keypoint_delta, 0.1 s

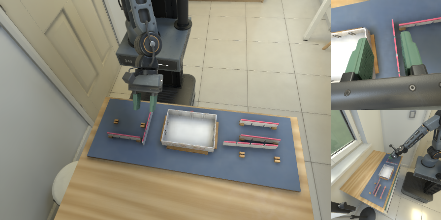R -115 531 352, -14 70 -70, -98 0 19, 40. Base. Camera 684, -8 84 53, 100 9 0

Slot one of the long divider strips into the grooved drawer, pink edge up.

R496516502478500504523500495 B500500500
